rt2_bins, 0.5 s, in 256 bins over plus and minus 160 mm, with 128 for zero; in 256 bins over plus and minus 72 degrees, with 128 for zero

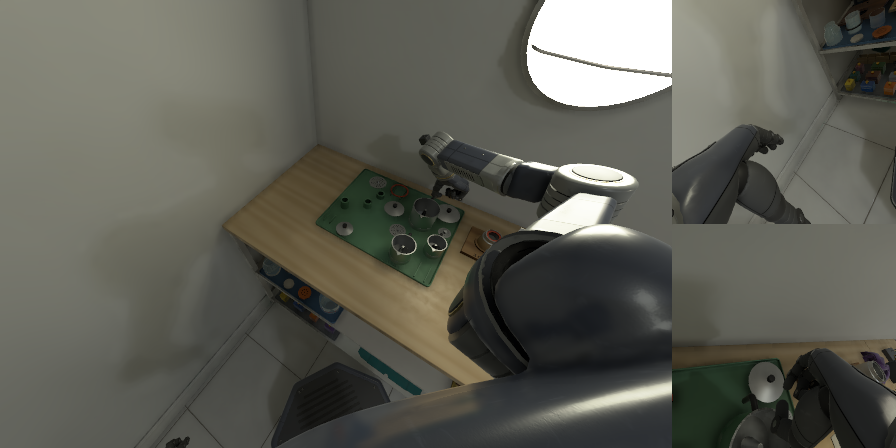R 455 -580 910, 1 5 -100, -21 -98 -5, 5, tips 17 32 106, 18 62 108, 6 43 74, -10 40 66, -21 39 60. L 140 363 633, 0 0 -100, -100 -10 0, 96, tips 15 12 123, 21 -106 124, 4 -106 125, -13 -107 122, -28 -104 102. Base. Camera 99 -32 1493, 55 -25 -80, -41 -91 0

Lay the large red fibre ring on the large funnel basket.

0 192 161 112 126 129 162 242 128 128 128 128 128 128 128 128 128 128 128 128 128 128 128 128 128 128 128 128 128 0 128 128 128 128 128 128 128 128 128 128 128 128 128 128 128 128 128 128
